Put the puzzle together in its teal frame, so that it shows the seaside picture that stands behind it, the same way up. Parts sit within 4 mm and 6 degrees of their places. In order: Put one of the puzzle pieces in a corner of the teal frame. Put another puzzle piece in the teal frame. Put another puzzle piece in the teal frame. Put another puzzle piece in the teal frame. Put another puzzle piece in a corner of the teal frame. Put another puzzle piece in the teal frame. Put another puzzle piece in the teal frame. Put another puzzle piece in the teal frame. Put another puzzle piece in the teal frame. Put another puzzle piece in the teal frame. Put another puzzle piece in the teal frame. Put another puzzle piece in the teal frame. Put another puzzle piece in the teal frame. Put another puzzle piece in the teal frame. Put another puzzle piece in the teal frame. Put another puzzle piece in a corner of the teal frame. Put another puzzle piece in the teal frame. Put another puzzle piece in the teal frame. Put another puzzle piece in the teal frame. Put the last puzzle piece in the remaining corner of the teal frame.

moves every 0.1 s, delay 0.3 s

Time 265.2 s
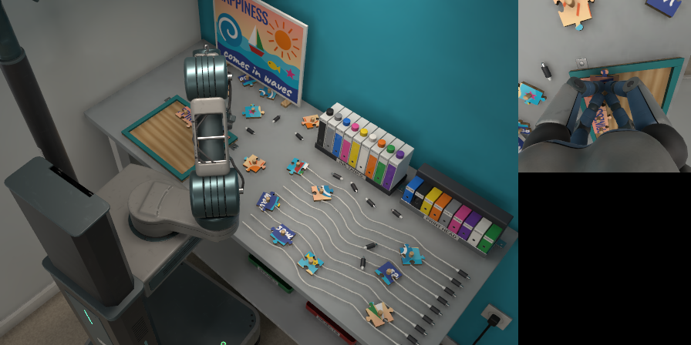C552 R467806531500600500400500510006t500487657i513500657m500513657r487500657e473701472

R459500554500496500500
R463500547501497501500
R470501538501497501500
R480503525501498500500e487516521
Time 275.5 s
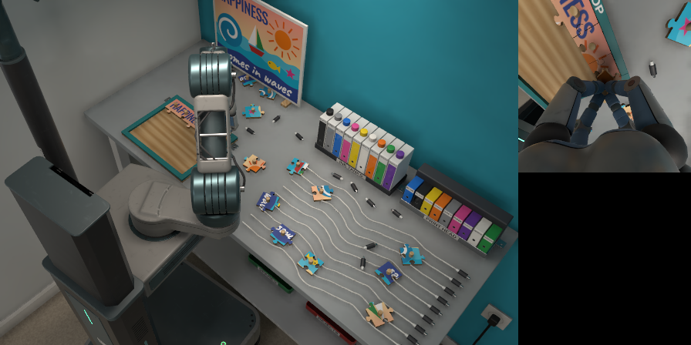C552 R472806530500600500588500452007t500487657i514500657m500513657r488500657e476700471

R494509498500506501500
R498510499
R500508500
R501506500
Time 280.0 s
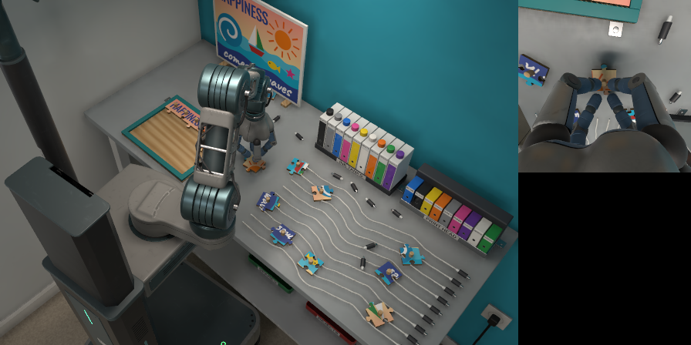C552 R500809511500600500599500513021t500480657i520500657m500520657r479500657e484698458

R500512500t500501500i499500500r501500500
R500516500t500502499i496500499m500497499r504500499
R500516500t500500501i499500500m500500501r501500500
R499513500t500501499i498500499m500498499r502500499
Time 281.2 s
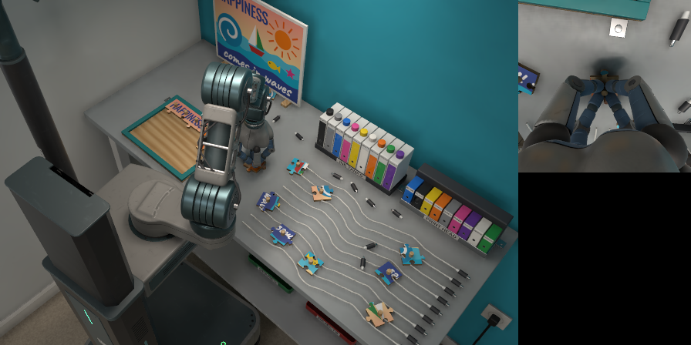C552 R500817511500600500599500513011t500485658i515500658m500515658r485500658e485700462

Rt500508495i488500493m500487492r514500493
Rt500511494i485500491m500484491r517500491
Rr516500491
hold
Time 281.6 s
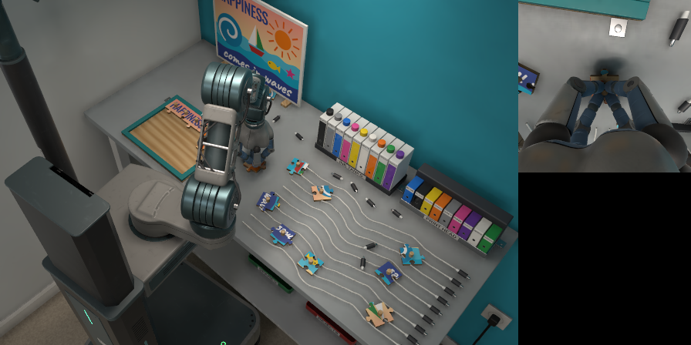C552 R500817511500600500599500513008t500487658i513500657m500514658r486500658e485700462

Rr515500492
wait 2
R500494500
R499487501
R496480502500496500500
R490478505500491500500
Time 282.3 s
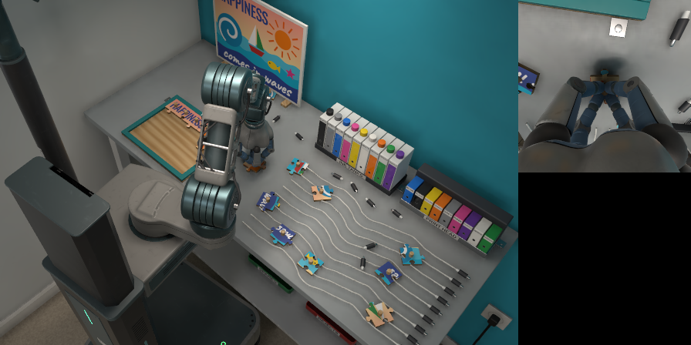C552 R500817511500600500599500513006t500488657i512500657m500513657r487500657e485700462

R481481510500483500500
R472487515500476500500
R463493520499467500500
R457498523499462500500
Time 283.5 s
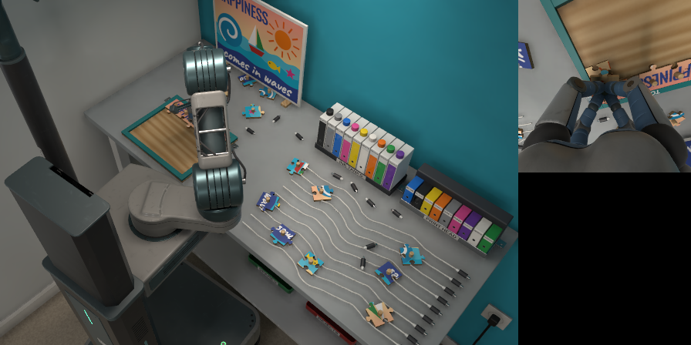C552 R463806532500600500526500597006t500488657i512500657m500513657r487500657e473699473

R494509503501495500500
R498509501500498500500
R500508500
R501506500
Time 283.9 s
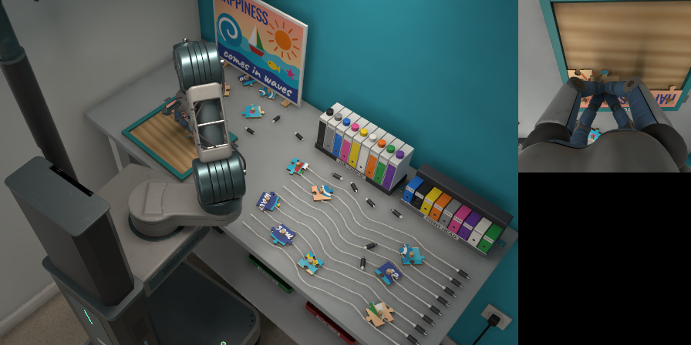C552 R454808536500600500499500600006t500488657i512500657m500513657r487500657e469700479

R501504500
R500502500
R500501500
hold
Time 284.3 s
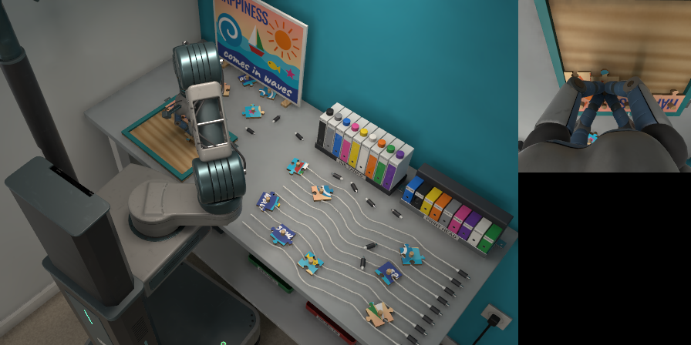C552 R454811536500600500498500600006t500488657i512500657m500513657r487500657e468702481

hold
R500501499
R500503499
R500505499
R500506499
R500506500
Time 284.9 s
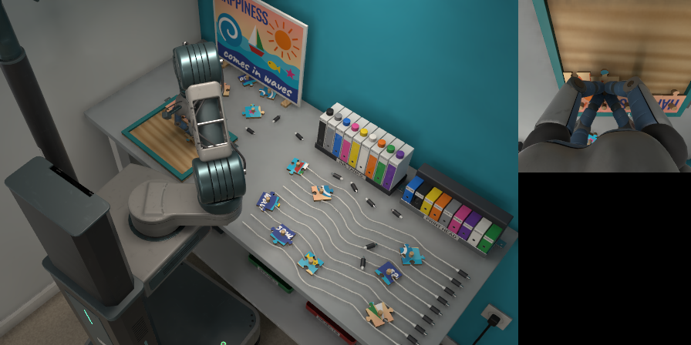C552 R454812536500600500498500600006t500488657i512500657m500513657r487500657e468702482

R500506500
R500505500t500509495i487500493m500484491
R500503500
hold
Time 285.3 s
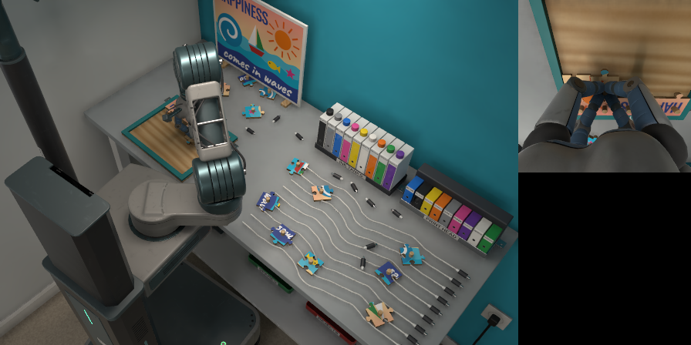C552 R454814536500600500498500600006t500488657i512500657m500513657r487500657e468703483

hold
Rt500507497i490500495m500489494r511500494
Rt500502499i497500498m500497498r503500498
Rt500499500i501500500m500501500r499500500
Rt500497500i503500500m500503500r497500500
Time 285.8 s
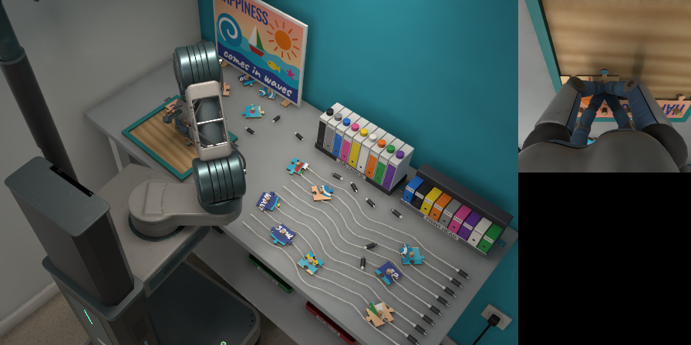C552 R454815536500600500498500600008t500487657i513500657m500514657r486500657e468703483

R500500500t500496500i504500500m500503500r497500500
Ri503500500m500503500r497500500
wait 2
R500499500t500497500i503500500m500503500r497500500
R500494500m500503500r497500500
R501489499
R504486495
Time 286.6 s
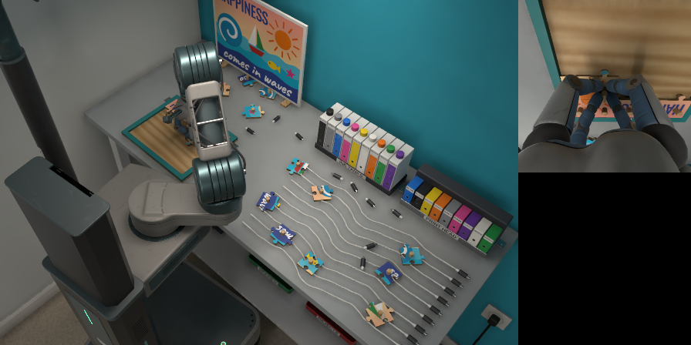C552 R454815536500600500498500600015t500483657i517500657m500517657r483500657e468703483

R509486489500501500500i501500500
R517486480500502500500
R525488470500503500500
R534493460500503500500
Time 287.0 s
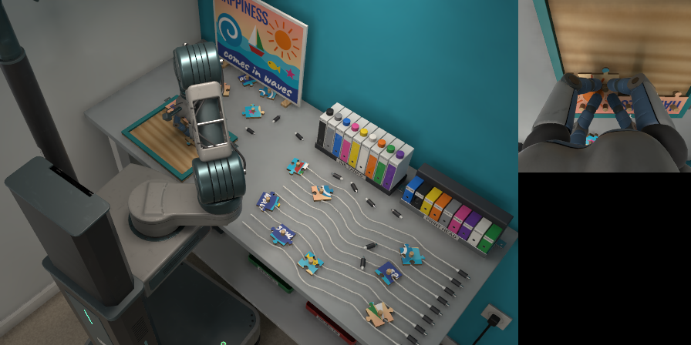C552 R454812535500600500498500600021t500480657i520500657m500520657r480500657e469701481

R540498453500504500500e513490456
R543500449499504500500e511492454
R544500448499505500500
R544499449499505500500
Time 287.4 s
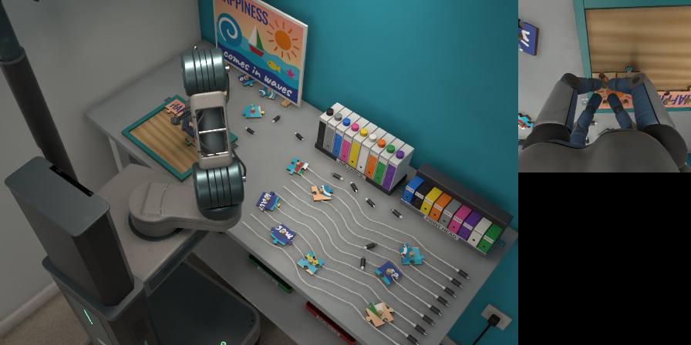C552 R464807523500600500501500600021t500480657i520500657m500520657r480500657e473696468

R544500449499504499500
R544500448500504499500
R544500448500505500500
R544500448499505500500
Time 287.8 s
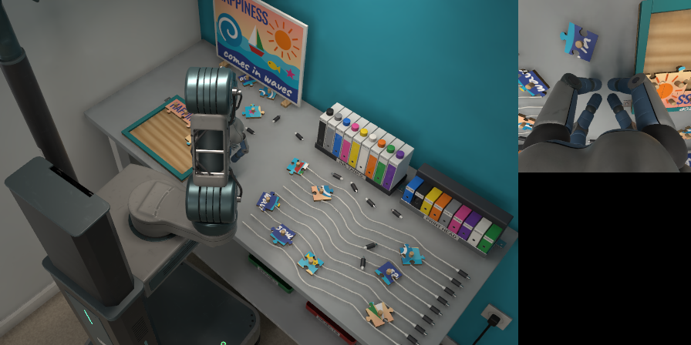C552 R482807502499600500508500600021t500480657i520500657m500520657r480500657e477693449

R544500448499505499500
R544500449499504499500
R544500448499504500500
R544500448499505500500
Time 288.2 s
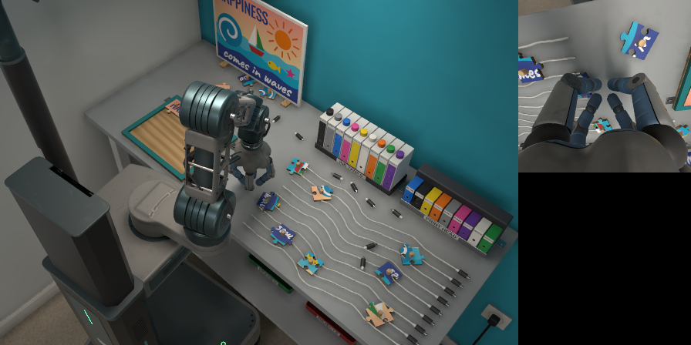C552 R500807479499600501515499599021t500480657i520500657m500520657r480500657e477691434

R544500449499505499500
R544500449500504499500e512506484
R544500449500504499500e515508484
R544500448499505499500e519509485
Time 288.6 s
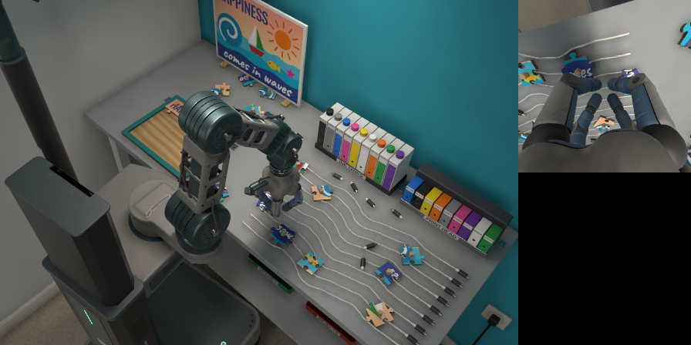C552 R518807457499600500521500598021t500480657i520500657m500520657r480500657e479691425

R544500449499505499500
R544500449499505499500
R544500448500504499500
R545500449500504499500
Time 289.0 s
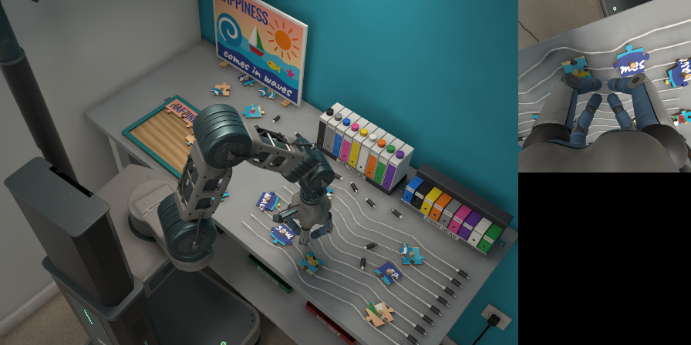C552 R536807435500600500527500596021t500480657i520500657m500520657r480500657e485694419

R544500449499505500500
R543500450499505500500
R542500453499504499500
R536500459499503499500e523524483
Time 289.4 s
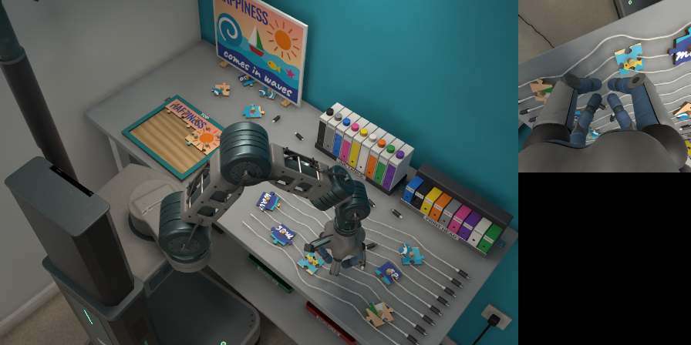C552 R555807413500600501533499594021t500480657i520500657m500520657r480500657e496699411

R529500468500503499500e519521486
R519504478e514515491
R512507488499501499500e510510496
R506505495499501499500
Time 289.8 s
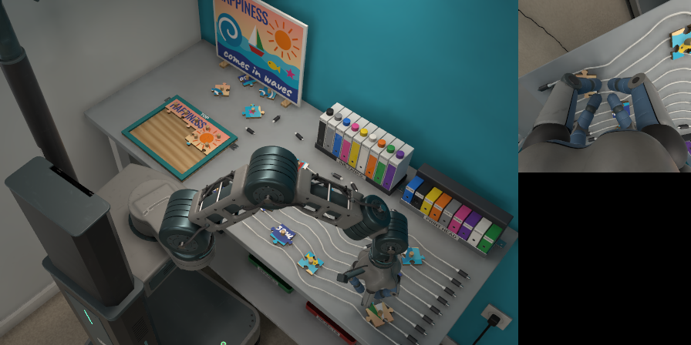C552 R571807393499600500539500592021t500480657i520500657m500520657r480500657e508709404

hold
hold
hold
R500501501
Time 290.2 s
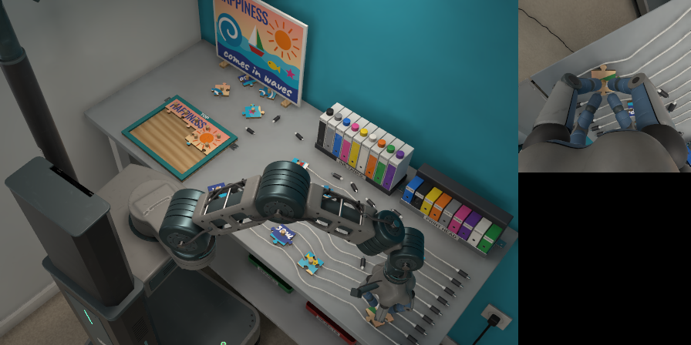C552 R577809386500600500541500591021t500480657i520500657m500520657r480500657e513714401

R500507501
R500514500t500501500i499500500m500499500r501500500
R500517500
R500515500
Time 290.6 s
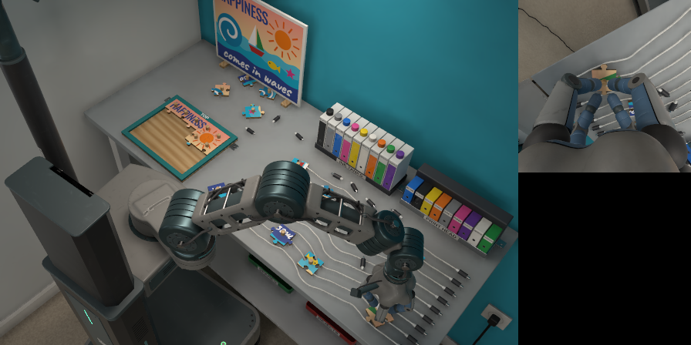C552 R577809386500600500541500591021t500480657i520500657m500520657r480500657e513714401

R500511501t500503499i495500498m500494498r506500498
R500507500t500505500i496500500m500495500r505500500
Ri496500500
R499500500t500504501i497500501m500497501r503500501
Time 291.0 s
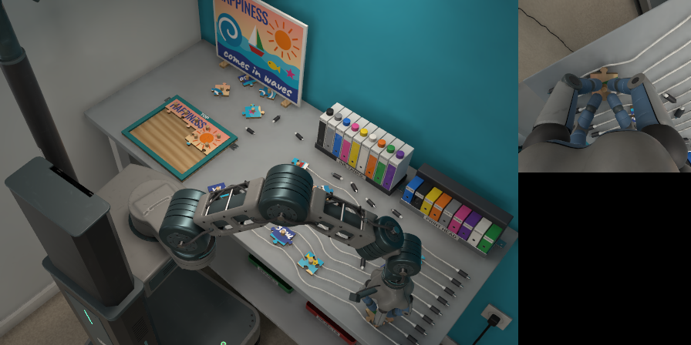C552 R577815386500600500541500591020t500481657i520500657m500519657r480500657e515716400

Rt500505500i496500500m500496500r504500500
Rt500501500i496500500m500498500r505500500
Rt500502499i499500500r502500499
Rt500505497i494500497m500492496r507500496
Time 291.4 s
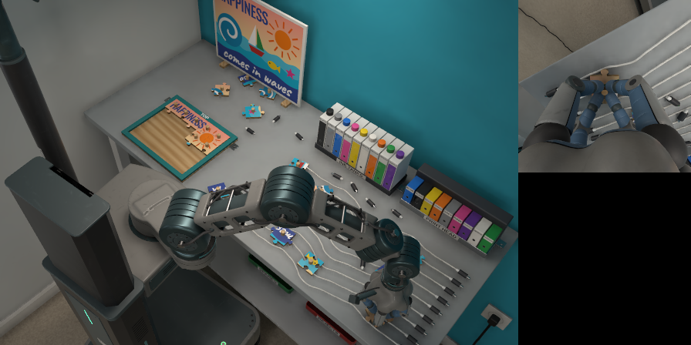C552 R577817386500600500541500591010t500485658i515500657m500515657r485500657e515717400

Rt500509495i488500493m500487493r512500493
Rt500511494i485500491m500484491r516500491
Ri486500492r515500492
hold
hold
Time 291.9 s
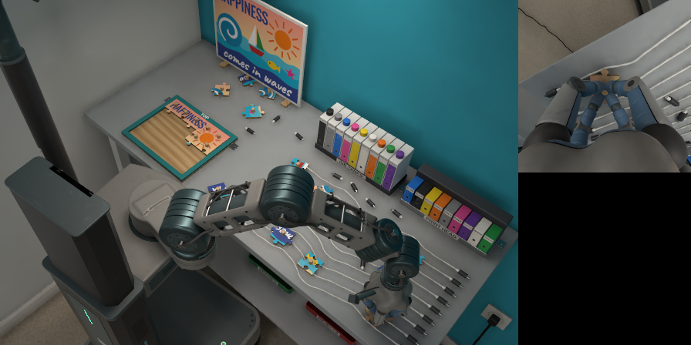C552 R577817386500600500541500591007t500487657i513500657m500513658r487500657e515717400

R500494500
R500487501
R496480505500498500500
R490478511500496500500
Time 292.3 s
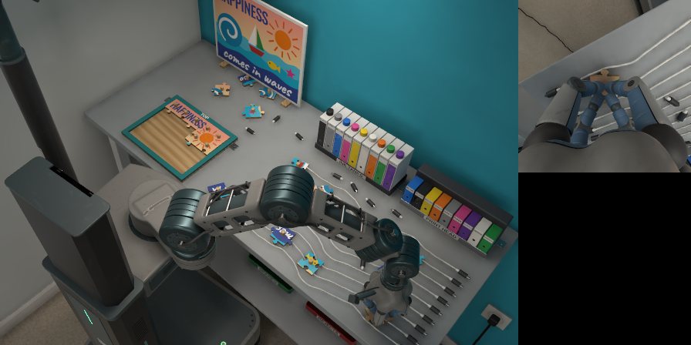C552 R577817386500600500541500591007t500488657i513500657m500513657r487500657e515717400

R481481522500492500500
R473486532500488500500
R464493543500484501500
R457497550500482501500e468479517
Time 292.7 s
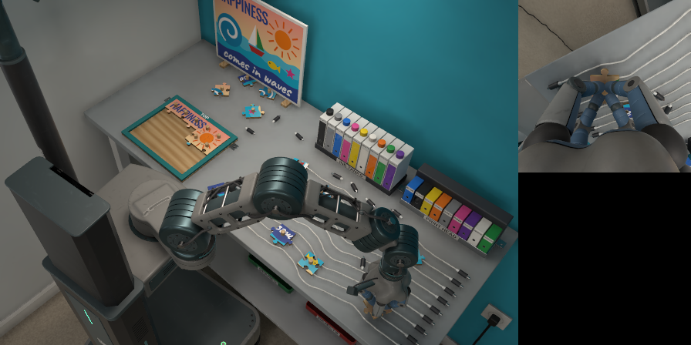C552 R574809389501600500537500593007t500488657i513500657m500513657r487500657e512712402

R454500553500480501500
R453500554500480500500
R453500555501480501500
R453500555501480501500
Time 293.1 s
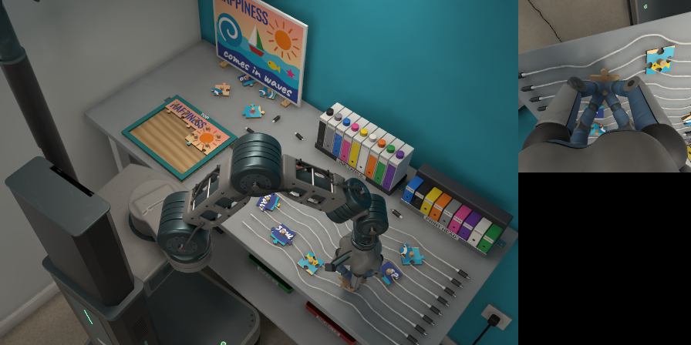C552 R559806408500600499515501599006t500488657i513500657m500513657r487500657e500702409

R453500555501480501500
R453500555500480501500
R453500555500480501500
R453500555500480501500
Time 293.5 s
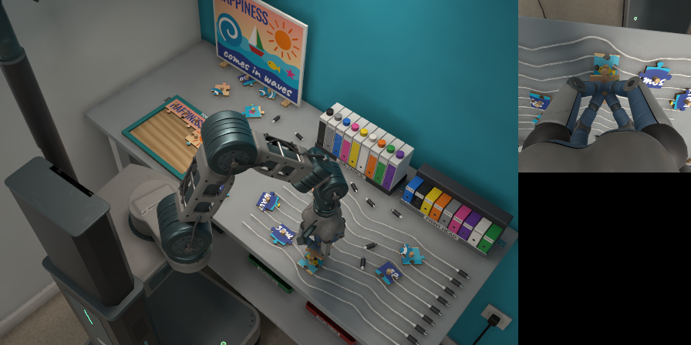C552 R539806431501600500485500599006t500488657i513500657m500513657r487500657e487695416

R453500555501480501500
R454500555501480501500
R454500555500480501500e495501518
R453500555500480501500
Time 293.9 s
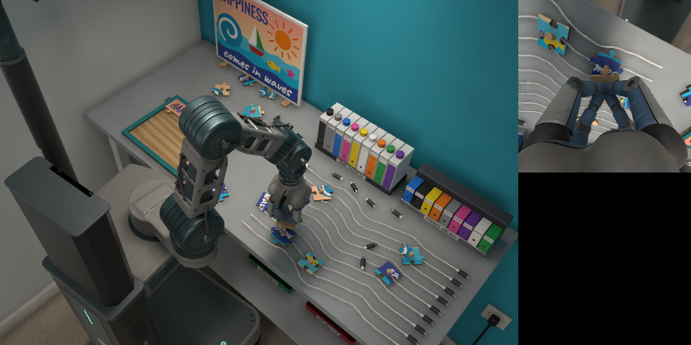C552 R520806454501600499457501590006t500488657i513500657m500513657r487500657e478691423

R452500554500480501500
R453500555501480501500
R454500555501480501500
R453499555501480501500
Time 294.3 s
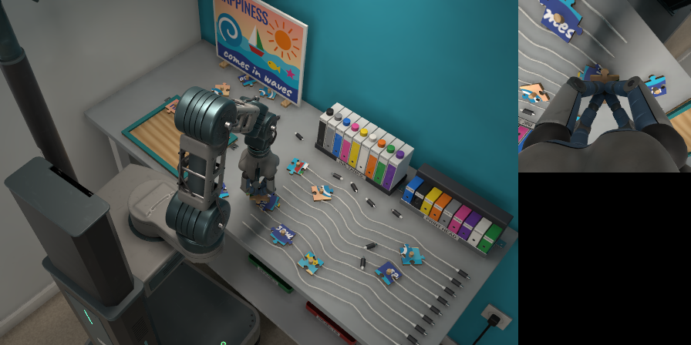C552 R500806477501600499433501574006t500488657i513500657m500513657r487500657e476691431

R453500555500480501500e495508542
R453500555500480500500
R453500554501480500500
R454500555501480501500
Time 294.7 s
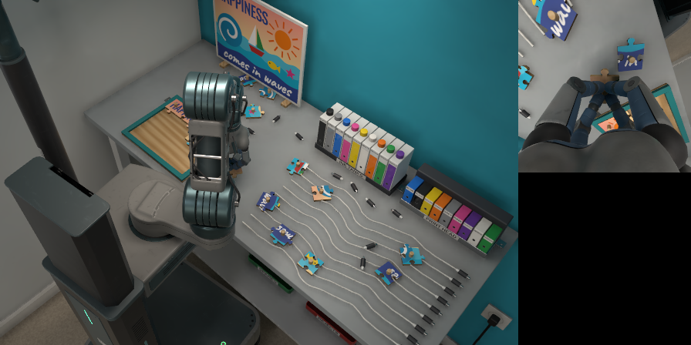C552 R481806501500600500414500551006t500488657i513500657m500513657r487500657e476692446

R454500554501480501500
R455500552501480500500
R460500546501483500500
R468501538500486500500t500509495r515500491e485514533
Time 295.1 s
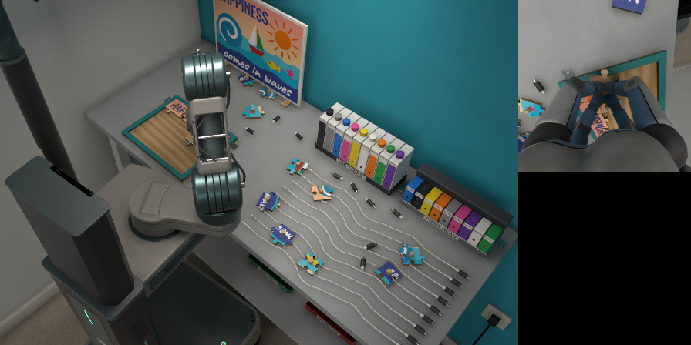C552 R462806524500600499403500524006t500488657i513500657m500513657r487500657e473696466

R478503526500490500500e489512521
R487506516501494500500
R494509507
R499510502
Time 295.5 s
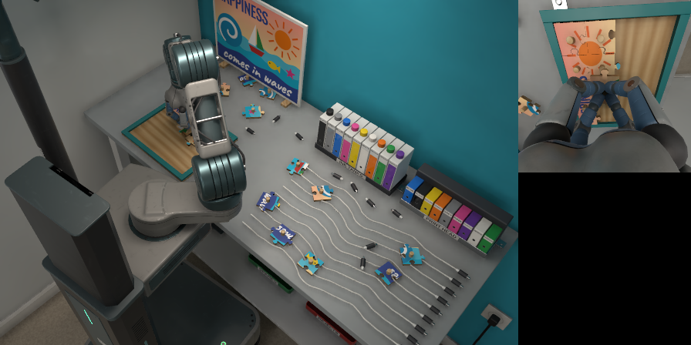C552 R446806543500600499400500501006t500488657i513500657m500513657r487500657e466702484

R500508500
R501506499
R500504500
R500502500
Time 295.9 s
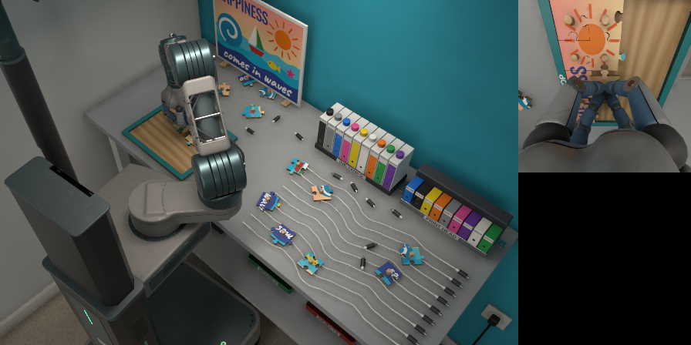C552 R444810546500600500400500497006t500488657i513500657m500513657r487500657e464705489

hold
hold
hold
R501501500
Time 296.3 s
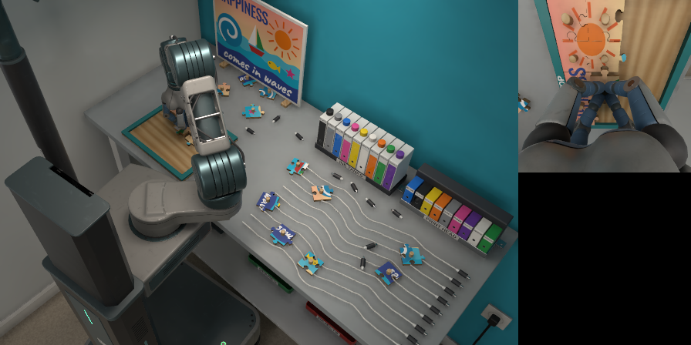C552 R444812546500600500400500498006t500488657i513500657m500513657r487500657e464706489

R501503499
R501505499
R500506499
R500506500
R500506500
R500505500
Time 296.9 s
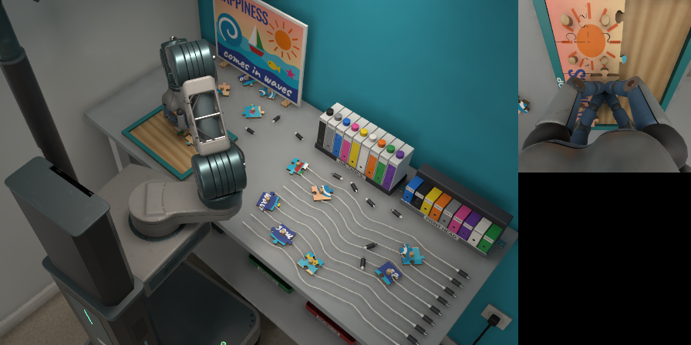C552 R444813545500600500400500498006t500488657i513500657m500513657r487500657e464706489

R500503500t500508496i486500492m500484491
hold
hold
Rt500506498i491500495m500490495r510500495
